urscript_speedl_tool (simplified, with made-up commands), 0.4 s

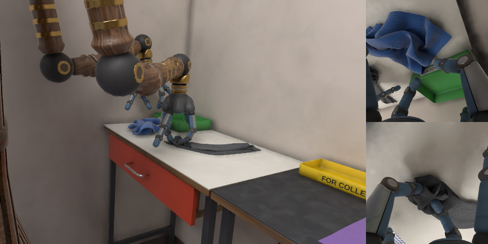R 0 278 1049, 4 100 -2, 87 -4 -49, 33, tips 0 -27 176, 141 0 162, 0 26 175, -142 0 161. L -121 190 1303, 24 97 -4, -70 20 68, 47, tips 0 33 179, 146 0 158, 0 -33 179, -145 0 159. Base. Camera 1096, 2 19 98, 100 -8 0

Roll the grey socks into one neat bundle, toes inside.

right: speedl(in_tool([-0.001, -0.001, 0.001, 0.00, 0.00, 0.00]), a=5)
right: rq_move(211)
right: set_thumb([0.000, 0.007, 0.002])
right: set_index([0.000, 0.000, 0.000])
right: set_middle([-0.001, -0.008, 0.000])
right: set_ring([0.000, 0.000, 0.000])
left: speedl(in_tool([0.000, 0.000, 0.000, 0.00, 0.00, 0.00]), a=5)
left: rq_move(194)
left: set_thumb([0.000, 0.000, 0.000])
left: set_index([0.000, 0.000, 0.000])
left: set_middle([0.000, 0.000, 0.000])
left: set_ring([0.000, 0.000, 0.000])
set_base([0.000, 0.000, 0.000])
